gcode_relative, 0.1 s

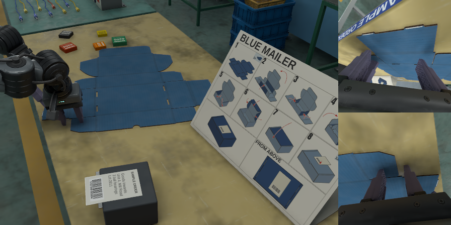R 512 -280 870, 17 21 -96, -92 38 -8, 39. L 505 -167 893, 41 -49 -77, 76 65 -2, 94. Base. Camera 335 -1101 1489, 42 68 -60, 85 -53 0

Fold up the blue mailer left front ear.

T1 G91 G1 X0.6 Y-0.6 Z-0.2 A-0.1 B0.1 C0.1 S38.7
T2 G91 G1 X-0.1 Y-0.9 Z-6.5 A-0.5 B-0.4 C-0.3 S94.0
